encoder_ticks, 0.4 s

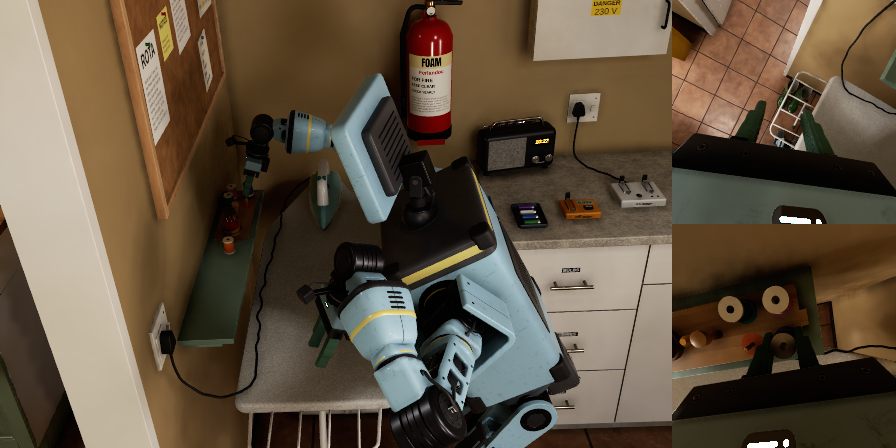R joints 133 65 -97 67 93 -81 0, 597 -563 1036, 34 1 -94, 2 -100 0, 28. L joints 157 76 -78 137 -71 110 -103, 332 337 1164, 41 11 -90, 26 -96 0, 50. Torso joints 402. Base. Camera 225 1388 2095, 5 -85 -52, -100 -2 -6
3564,2792,950,2810,3104,1132,2051,28,3829,2912,1156,3608,1242,3304,882,50,402,0,0,2048

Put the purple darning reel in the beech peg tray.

3551,2796,950,2816,3103,1145,2053,0,3829,2912,1156,3608,1242,3304,882,50,402,0,0,2048
